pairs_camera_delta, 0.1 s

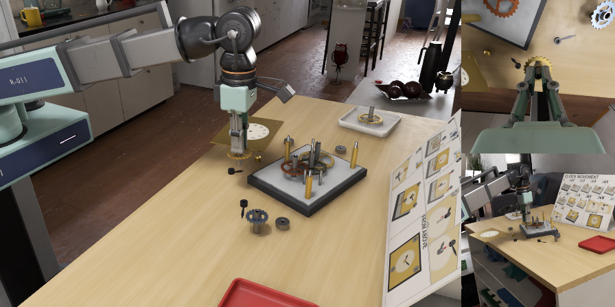R 18 -20 786, 2 87 49, -33 47 -82, 11. Base. Camera 489, -1 -87 -50

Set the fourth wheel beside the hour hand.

position x=-47 y=+24 z=+20 rotation rx=+0.0 ry=-0.1 rz=+0.2 grip=-11 | base forward=+0 left=+0 turn_left=+0.0
